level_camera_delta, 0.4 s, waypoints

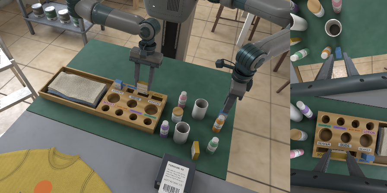R 4 717 684, -8 98 -20, -94 0 35, 49. L 348 712 567, 0 100 0, 35 0 94, 34. Camera 1579, 1 76 65, 100 -2 0

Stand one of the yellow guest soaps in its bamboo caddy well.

R501514500500500500497 L500500500
